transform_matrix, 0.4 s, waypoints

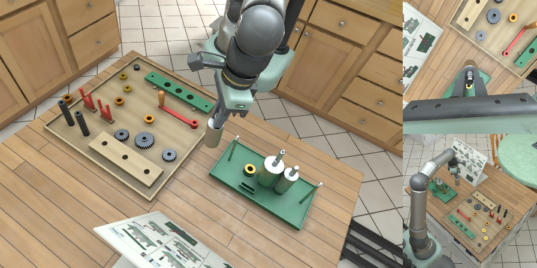R 559 197 256, 9 -11 -99, -76 -65 0, 14. Base. Camera 924 331 718, -54 -25 -81, -54 84 10
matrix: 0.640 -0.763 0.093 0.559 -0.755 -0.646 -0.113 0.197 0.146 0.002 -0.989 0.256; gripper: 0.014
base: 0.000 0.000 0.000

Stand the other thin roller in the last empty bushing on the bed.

matrix: 0.319 -0.947 0.047 0.501 -0.936 -0.322 -0.139 0.275 0.147 0.001 -0.989 0.249; gripper: 0.000
